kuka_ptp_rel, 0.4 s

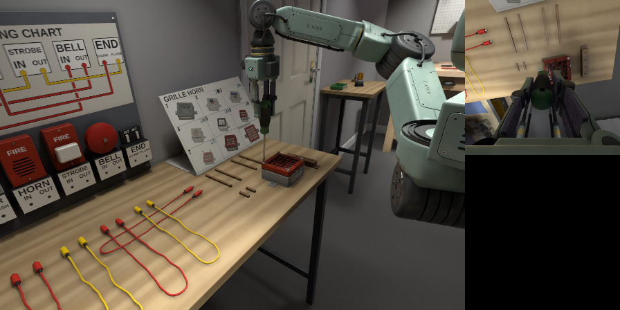R joints 59 118 -69 96 -58 105 46, 671 -21 235, 0 0 -100, 1 -100 0, 31. Torso joints 614. Base. Camera 131 483 449, 73 -52 -44, -60 -80 -6

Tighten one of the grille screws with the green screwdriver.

PTP_REL {A1 -0.17, A2 0.04, A3 -0.43, A4 -0.32, A5 -0.26, A6 -0.04, A7 48.41}
GRIP(21.8)
SET_torso({t1 1.2})
